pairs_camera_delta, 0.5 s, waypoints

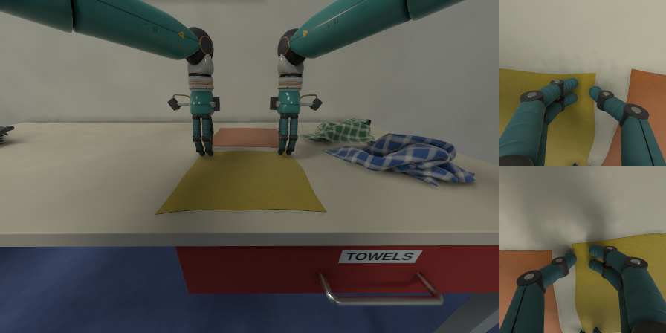R 96 -53 472, -2 92 39, 1 39 -92, 16, tips 0 -17 145, 12 16 146, -12 15 147. L -118 -50 465, 0 92 39, 0 -39 92, 15, tips 0 17 145, 12 -15 147, -12 -15 147. Base. Head 0 26. Camera 975, 0 -90 -44

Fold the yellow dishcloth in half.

R: position x=+1 y=+5 z=-6 rotation rx=-0.5 ry=+0.0 rz=+0.0 grip=-16 thumb thumb_x=+0 thumb_y=+8 thumb_z=+0 index index_x=+0 index_y=-9 index_z=+0 middle middle_x=+0 middle_y=-9 middle_z=+0 | L: position x=+0 y=+6 z=-6 rotation rx=-0.5 ry=+0.0 rz=+0.1 grip=-15 thumb thumb_x=+0 thumb_y=-9 thumb_z=+0 index index_x=+0 index_y=+10 index_z=+0 middle middle_x=+0 middle_y=+10 middle_z=+0 | base forward=+0 left=+0 turn_left=+0.0
